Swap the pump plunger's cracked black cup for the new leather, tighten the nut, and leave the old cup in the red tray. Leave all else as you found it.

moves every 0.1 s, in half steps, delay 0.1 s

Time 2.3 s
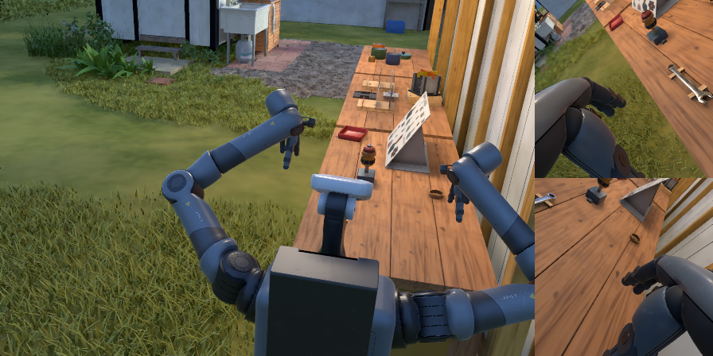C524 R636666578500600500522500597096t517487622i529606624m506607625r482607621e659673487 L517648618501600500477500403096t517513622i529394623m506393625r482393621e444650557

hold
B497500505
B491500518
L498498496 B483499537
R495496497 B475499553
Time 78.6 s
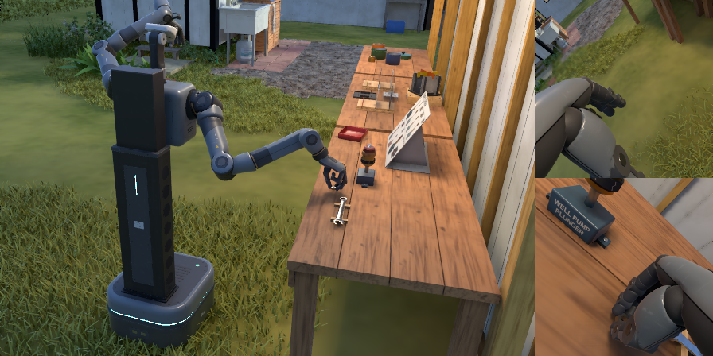C524 R568715712500600500599500486008t517534623i524556625m506561624r486543557e460699716 L384618924501600500469500405096t517513622i529394623m506393625r482393621e306623871

hold
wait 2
R499502502
R499504502
R500504500
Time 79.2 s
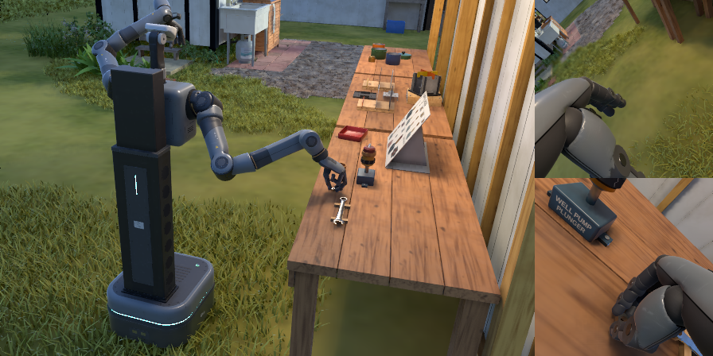C524 R568716712500600500599500486008t517534623i524556625m506561624r486543557e459700717 L384618924501600500469500405096t517513622i529394623m506393625r482393621e306623871

R500504500
R498504499
R500504500
R500504500
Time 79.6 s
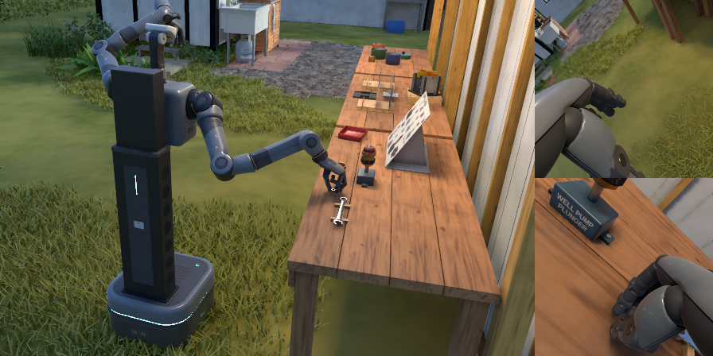C524 R568717712500600500599500486008t517534623i524556625m506561624r486543557e459700717 L384618924501600500469500405096t517513622i529394623m506393625r482393621e306623871

R500500500
hold
hold
hold
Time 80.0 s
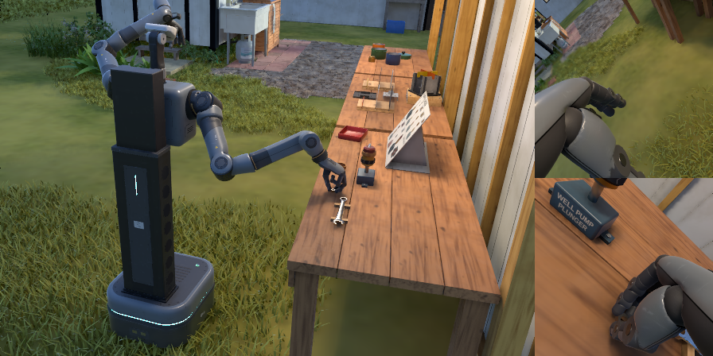C524 R568717712500600500599500486008t517534623i524556625m506561624r486543557e459700717 L384618924501600500469500405096t517513622i529394623m506393625r482393621e306623871

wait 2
Rt500509498m500494498
Rt500504499i500499499m500498499
Rt500499500i500501500m500501500
Rt500499500m500501500
Rt500498500i500502500m500501500
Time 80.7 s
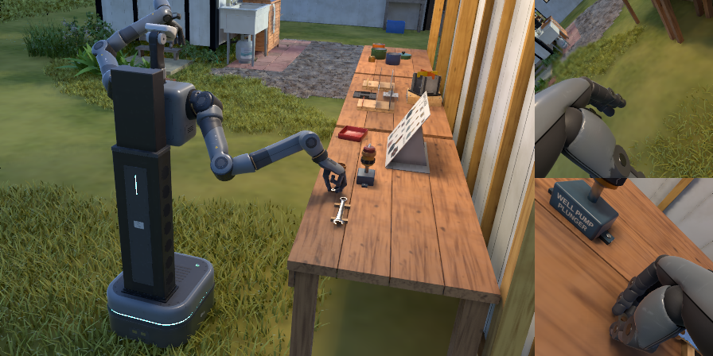C524 R568717712500600500599500486009t517533624i524557625m506562625r486543557e459700717 L384618924501600500469500405096t517513622i529394623m506393625r482393621e306623871

Rt500498500i500502500m500502500
Rt500495500i501505500m500504500
Rt500488500i501513500m500510500r500499504
Rt500481500i502518500m500514500r500497507
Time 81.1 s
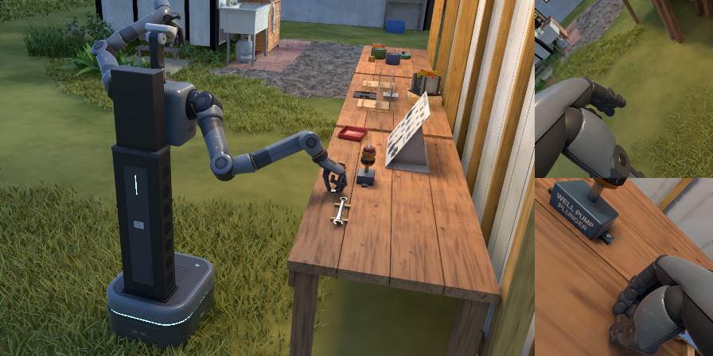C524 R568717712500600500599500486014t516531623i525559625m506564625r486543557e459700717 L384618924501600500469500405096t517513622i529394623m506393625r482393621e306623871

Rt501475499i502520500m500517500
Rt501471497i502519500m500518500r500499506
Rt501472496i501516500m500516500
Rt500492500m500509500r500500503
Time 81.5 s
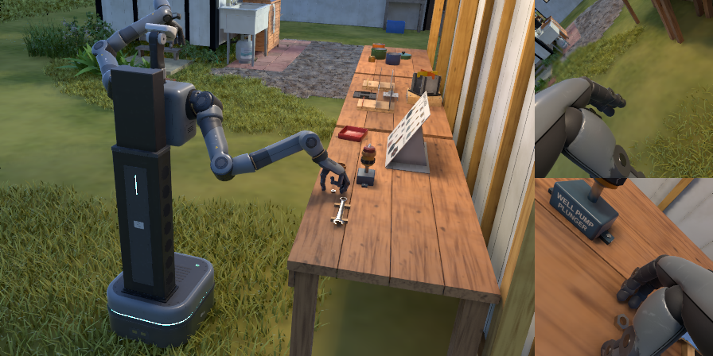C524 R568717712500600500599500486067t517501622i527584625m506586625r487540565e459700717 L384618924501600500469500405096t517513622i529394623m506393625r482393621e306623871

Rt499504502
Rt499510503
R500490500
R499480502
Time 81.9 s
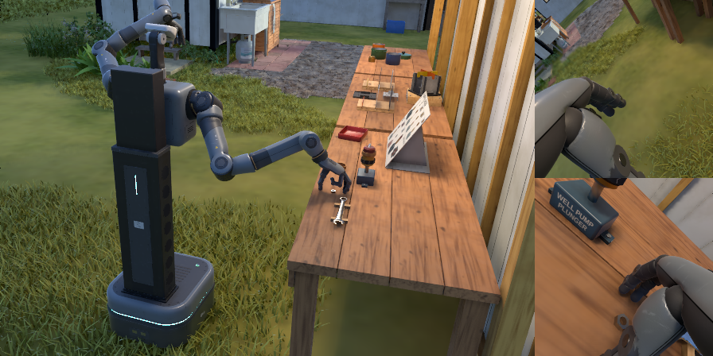C524 R568717712500600500599500486076t517499623i528591625m506592625r487540567e459700717 L384618924501600500469500405096t517513622i529394623m506393625r482393621e306623871

R499470502
R500464500
R511452509
R527442521
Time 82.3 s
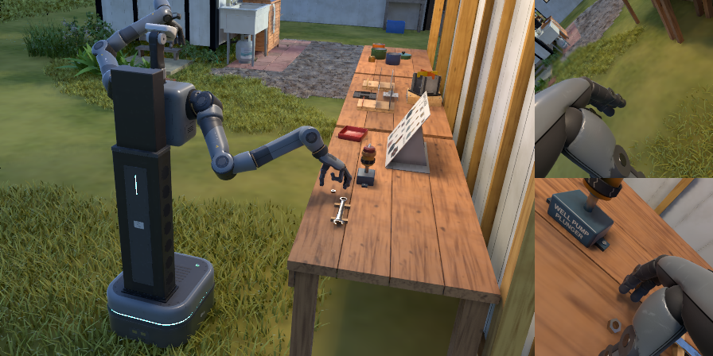C524 R568711712500600500599500486073t517501624i528591625m506592625r487540567e461698716 L384618924501600500469500405096t517513622i529394623m506393625r482393621e306623871

R538432530
R542424534
R544420535
R545418534
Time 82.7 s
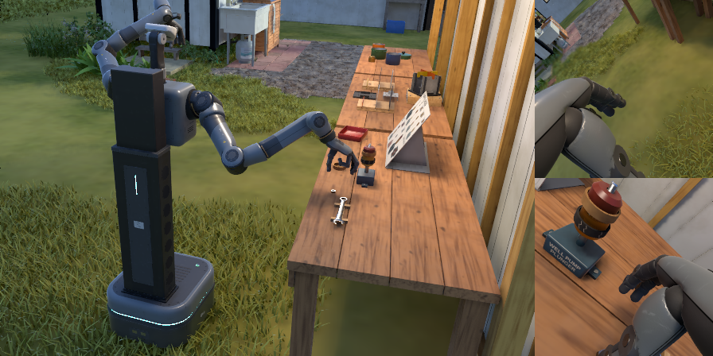C524 R576694719500600500599500486073t517501624i528591625m506592625r487540567e475688716 L384618924501600500469500405096t517513622i529394623m506393625r482393621e306623871

R544422535
R548424537500500500500
R556436542
R566450550
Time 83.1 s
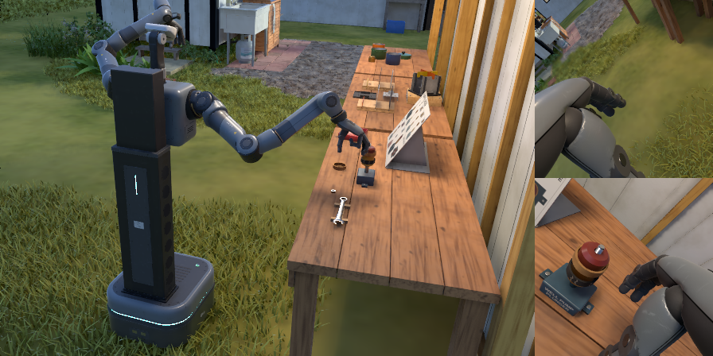C524 R585679726500600500599500486073t517501624i528591625m506592625r487540567e486679720 L384618924501600500469500405096t517513622i529394623m506393625r482393621e306623871

R571470556
R575484558
R556516542e528470531
R531550523e506500506
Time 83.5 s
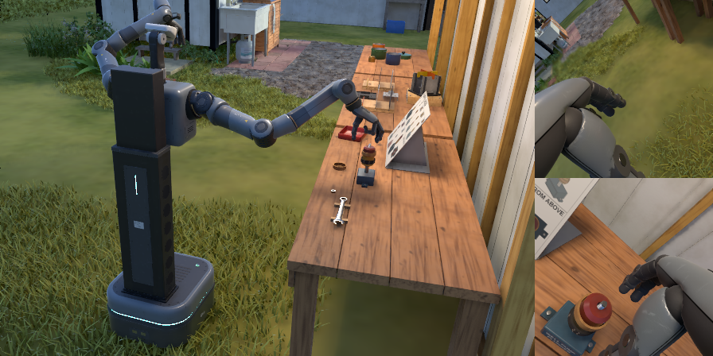C524 R602671739499600500599501486073t517502624i528591625m506592625r487540567e500664731 L384619924501600500469500405096t517513622i529394623m506393625r482393621e306623871

R512564507e493526496
R503558499e490532494
R499546497e491524492
R498534499
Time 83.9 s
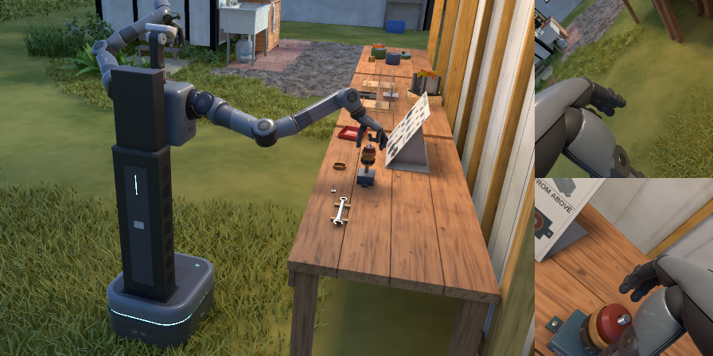C524 R605682740500600500599500486073t517502624i528591625m506592625r487540567e498668730 L384618924501600500469500405096t517513622i529394623m506393625r482393621e306623871

R499518502
R500506500
hold
hold
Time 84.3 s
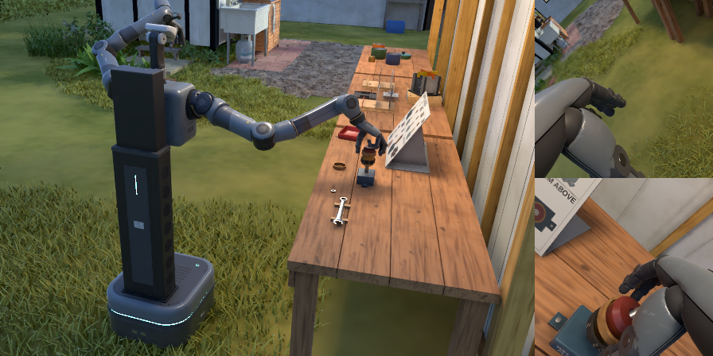C524 R605687740500600500599500486073t517502624i528591625m506592625r487540567e497671729 L384618924501600500469500405096t517513622i529394623m506393625r482393621e306623871

Ri500499500m500499500
Rt500503500i500495500m500495500
hold
Ri500495500m500495500
Rt500503500i500495500m500495500
Rt500503500i500495500m500495500
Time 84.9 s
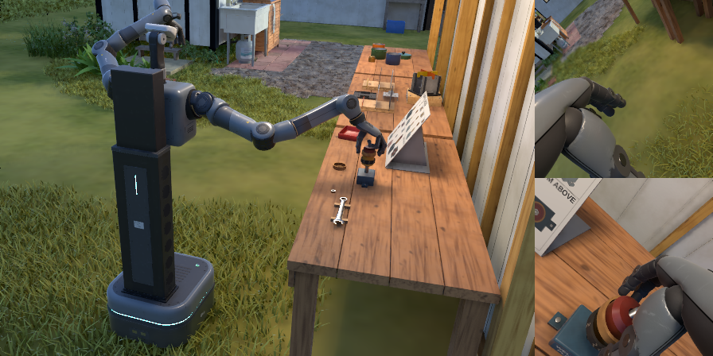C524 R605687740500600500599500486065t517504624i527586625m506586625r487540567e497671729 L384618924501600500469500405096t517513622i529394623m506393625r482393621e306623871

Rt500503500i500495500m500495500
Rt500503500i500495500m500495500
Rt500503500i500495500m500495500
Rt500503500i500495500m500495500
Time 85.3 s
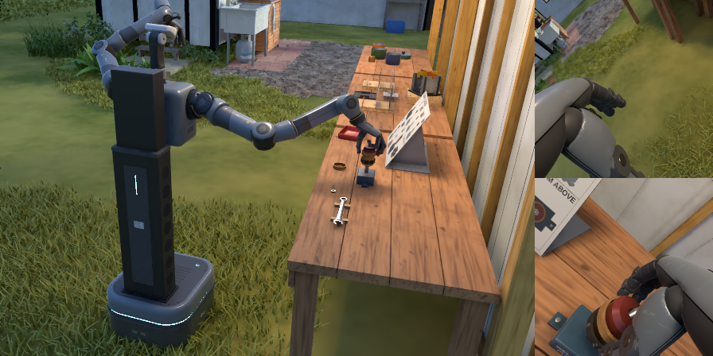C524 R605687740500600500599500486057t517507624i527581625m506581625r487540567e497671729 L384618924501600500469500405096t517513622i529394623m506393625r482393621e306623871

Rt500504500i500499500m500499500
Rt500500499i500499500m500499500
R497500501t500507500i500496500m500495499r500500499
Rt501514499i499492499m500492498r500500497
Rt501518498i499490498m500490497
R500494500m500490497r500500497
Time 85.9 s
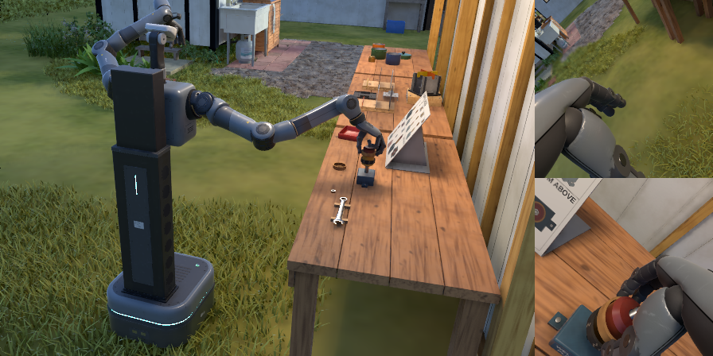C524 R605687740500600500599500486051t517510624i526578625m506579625r487540566e497671729 L384618924501600500469500405096t517513622i529394623m506393625r482393621e306623871

R500484500t501519498i499488498m500488497r500500497
R499464502i499489499r500500497
R497444501r500500497
R497434501r500500497
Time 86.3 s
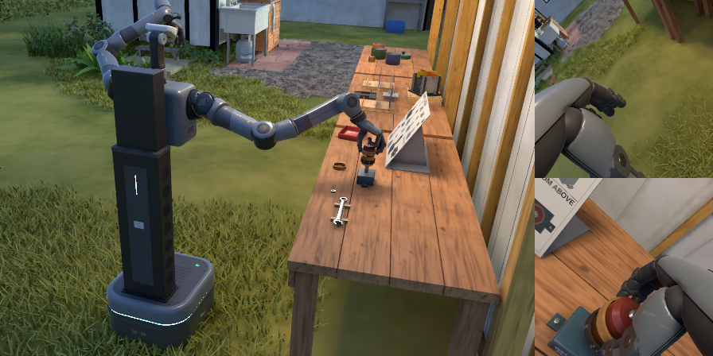C524 R605684740500600500599500486050t516510624i526577624m506577624r487540562e498669730 L384618924501600500469500405096t517513622i529394623m506393625r482393621e306623871

R496440502
R480452498r500501498
R459462490
R433478484
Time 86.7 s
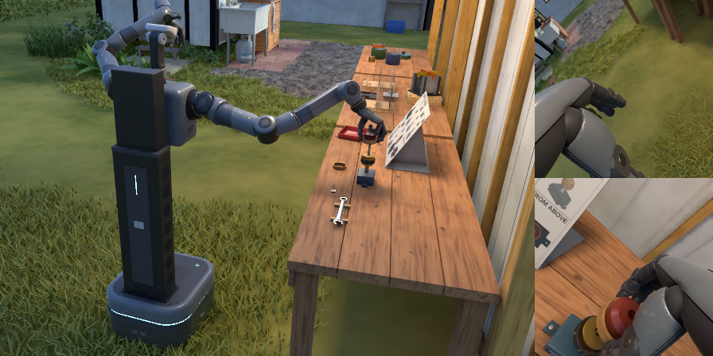C524 R604672740500600500599500486050t516510624i526577625m506577624r487540559e500665731 L384618924501600500469500405096t517513622i529394623m506393625r482393621e306623871

R414494480t502520498m500490498r500501499e455546455
R409512477
R413528479
R433554484
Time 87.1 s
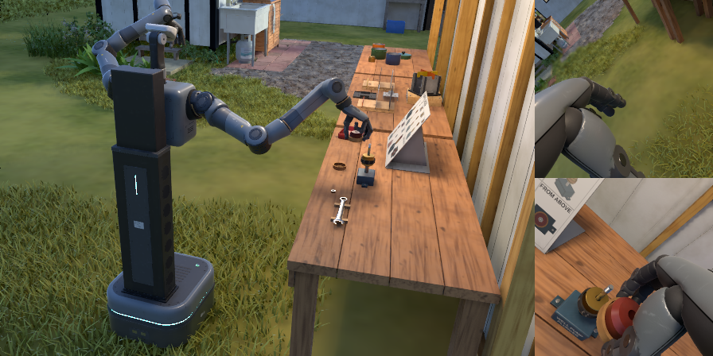C524 R587671736501600500599499486050t516510624i526577625m506577625r487542557e490674722 L384618924501600500469500405096t517513622i529394623m506393625r482393621e306623871

R455578490
R469590493
R474592494e447548492
R478588494e450540494
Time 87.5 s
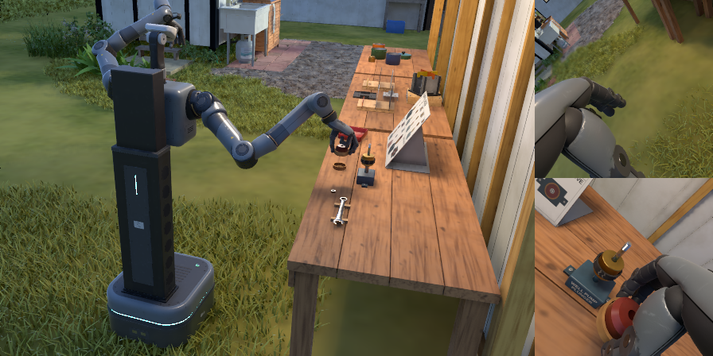C524 R576687734500600500599500486050t517510624i526577625m506577625r487542557e478688718 L384618924501600500469500405096t517513622i529394623m506393625r482393621e306623871

R484586495e458538501
R491582499e466532506
R497572501
R500548500
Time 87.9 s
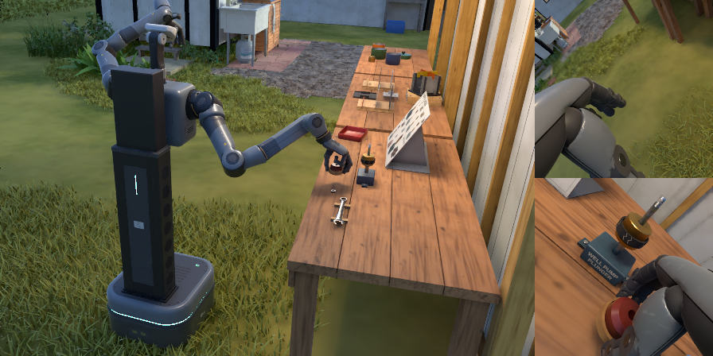C524 R573707733500600500599500486050t517510624i526577625m506577625r487542557e468697718 L384618924501600500469500405096t517513622i529394623m506393625r482393621e306623871

R498522499
R498508499
R497508501
R499508502
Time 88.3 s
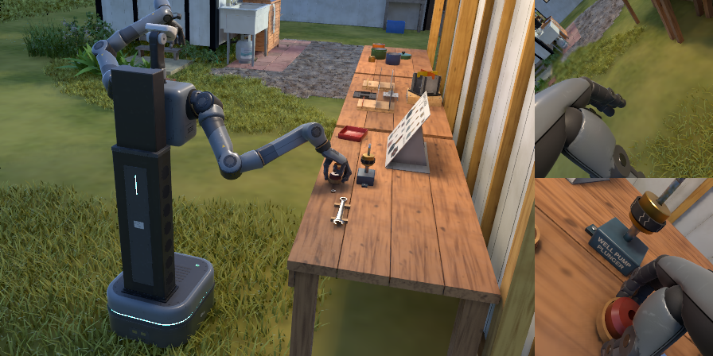C524 R573715733500600500599500486050t517510624i526577625m506577625r487542557e465700719 L384618924501600500469500405096t517513622i529394623m506393625r482393621e306623871

R500504500
R498500499
hold
hold
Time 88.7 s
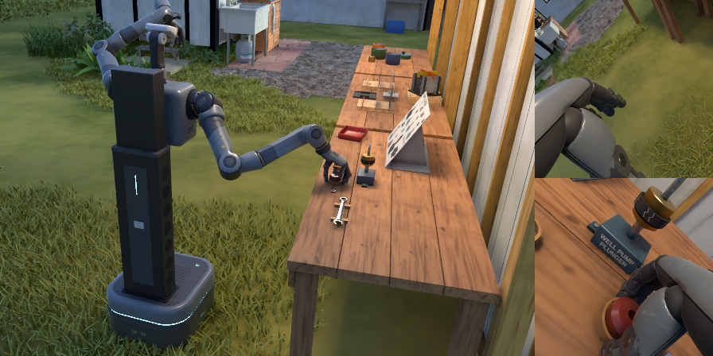C524 R573716733500600500599500486050t517510624i526577625m506577625r487542557e465700719 L384618924501600500469500405096t517513622i529394623m506393625r482393621e306623871

R500498500
R500500500t502517499i499491499m500491498r500501499
Rt501507500i500496500m500496500
Rt500499500i500501500m500501500r500499500
Ri500501500m500501500r500499501
Rt500498500i500502500m500502500
Rt500498500i500502500m500502500
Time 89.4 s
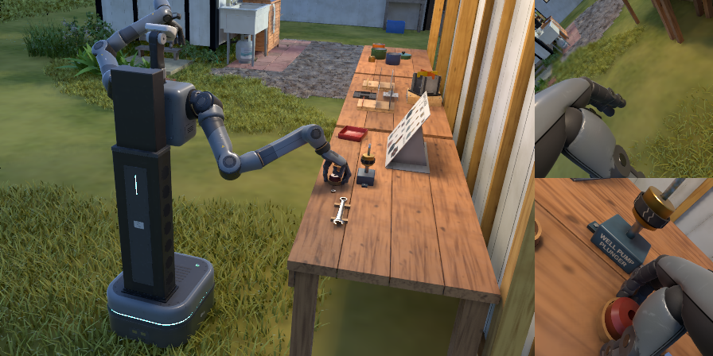C524 R572716733500600500599500486054t517508624i526579625m506579625r487542557e465700719 L384618924501600500469500405096t517513622i529394623m506393625r482393621e306623871

Rt500496500i500505500m500505500
Rt500493500i501511500m500510500r500499504
Rt500496500i501509500r500499505
Rt500499500r500499505
R500498500m500502499r500499505
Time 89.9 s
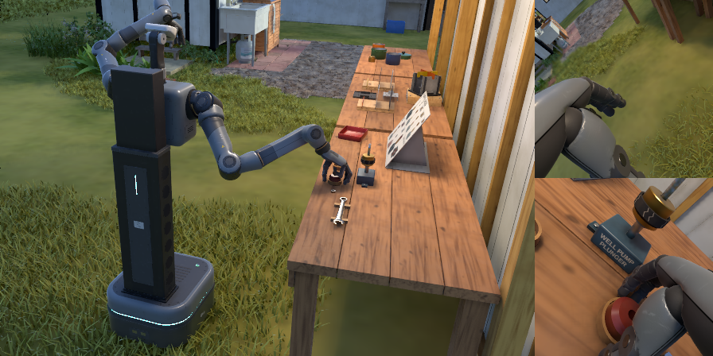C524 R572716733500600500599500486069t517502624i527588625m506588625r487541560e465700719 L384618924501600500469500405096t517513622i529394623m506393625r482393621e306623871

R500490500r500500504
R500480500t500501500r500500503
R500470500r500500502
R500464500
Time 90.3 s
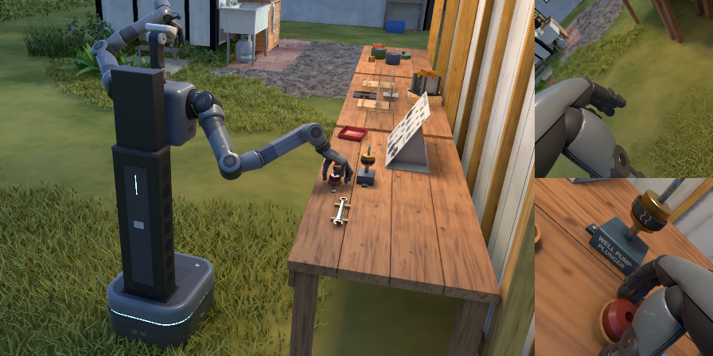C524 R572714733500600500599500486069t517503624i527589625m506589624r487540566e466699719 L384618924501600500469500405096t517513622i529394623m506393625r482393621e306623871

R508448502
R518432506
R527416509
R532406509
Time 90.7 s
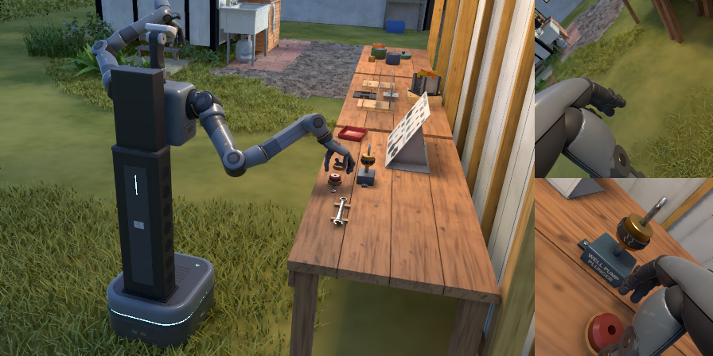C524 R574703733500600500599500486069t517504624i527589625m506590624r487540567e471695719 L384618924501600500469500405096t517513622i529394623m506393625r482393621e306623871

R533402508
R534404509e556436507
R548416512
R567430516
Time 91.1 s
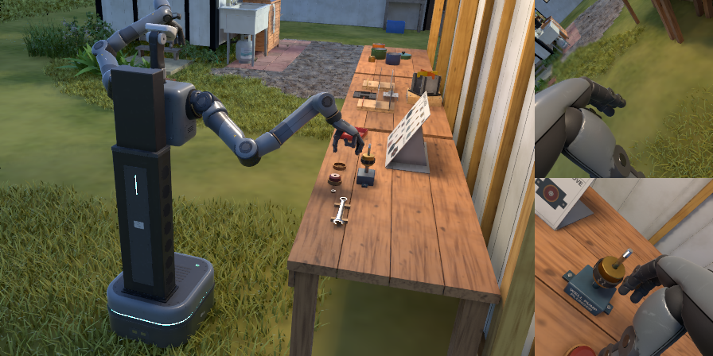C524 R582682735500600500599500486069t517504624i527589625m506590624r487540567e484683720 L384618924501600500469500405096t517513622i529394623m506393625r482393621e306622871

R586454520
R595480524
R573516518
R542548508
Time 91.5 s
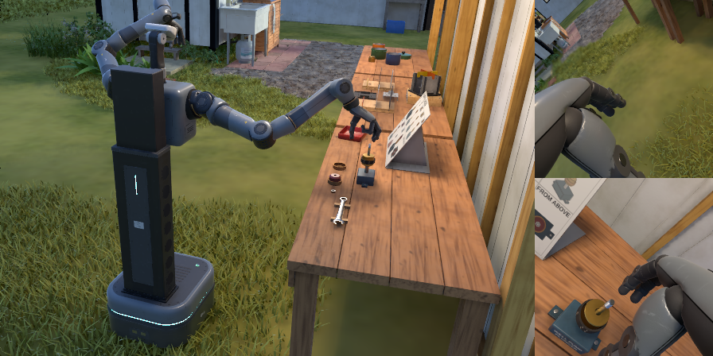C524 R599671739499600500599501486069t517504624i527589625m506590624r487540567e498667729 L384618924501600500469500405096t517513622i529394623m506393625r482393621e306622871

R518558501
R505552499
R500550500e488522488
R500550500
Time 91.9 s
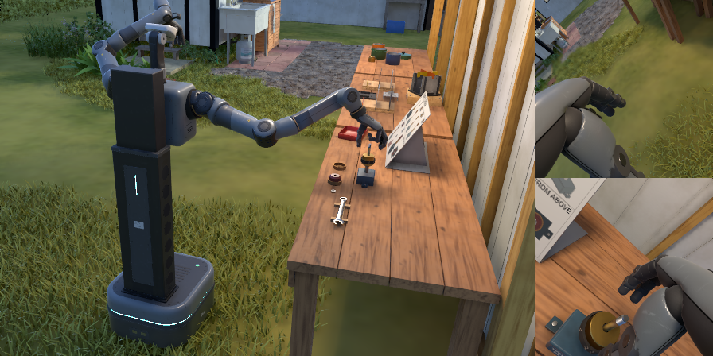C524 R605683740500600500599500486069t517504624i527589625m506590624r487540567e498670730 L384618924501600500469500405096t517513622i529394623m506393625r482393621e306622871

R498542499
R498530499
R500516500
R500504500
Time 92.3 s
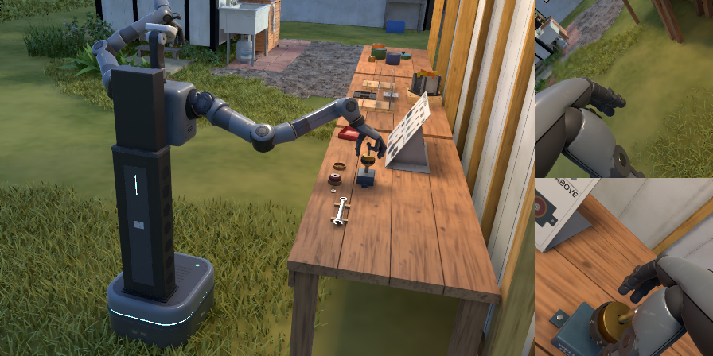C524 R605690740500600500599500486069t517504624i527589625m506590624r487540567e497673729 L384618924501600500469500405096t517513622i529394623m506393625r482393621e306622871

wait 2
Rt500501500m500498501
Rt500504500i500497500m500495501
Rm500495500
Rt500504500m500495500
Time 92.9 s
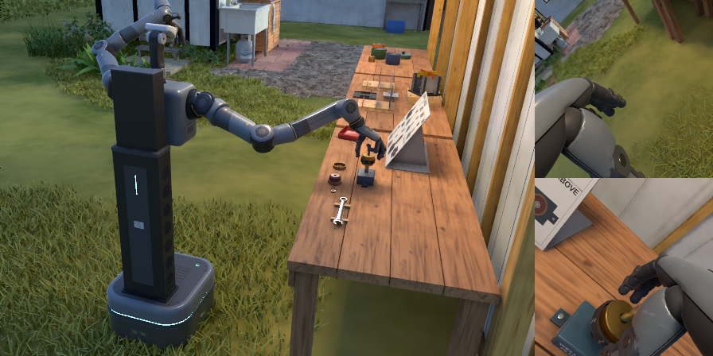C524 R605691740500600500599500486067t517505624i527589625m506588625r487540567e496673730 L384618924501600500469500405096t517513622i529394623m506393625r482393621e306622871

Rt500504500i500497500m500495500
Rt500504500i500497500m500495500
Rt500504500i500497500m500495500
Rt500504500i500496500m500494500
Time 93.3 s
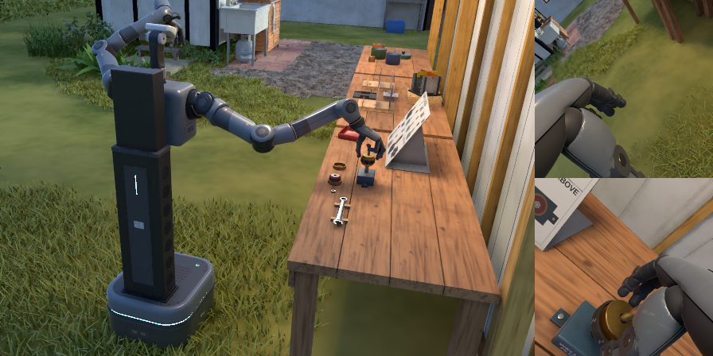C524 R605691740500600500599500486057t517509624i527585625m506581625r487540567e496673730 L384618924501600500469500405096t517513622i529394623m506393625r482393621e306622871

Rt500504500m500494500
Rt500504500i500496500m500494500
Rt500504500i500495500m500499500
Rt500504500i500495500
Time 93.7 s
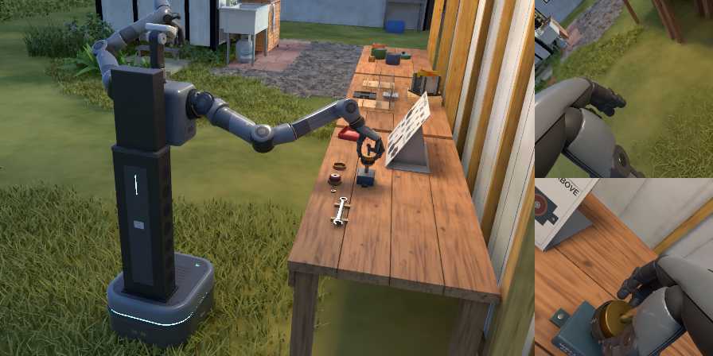C524 R605691740500600500599500486048t517514624i527581625m506576625r487540567e497673730 L384618924501600500469500405096t517513622i529394623m506393625r482393621e306622871

Rt500499500i499494500m500500499
Ri499494499
Ri499493500
Rt500506499i500497499m500497499
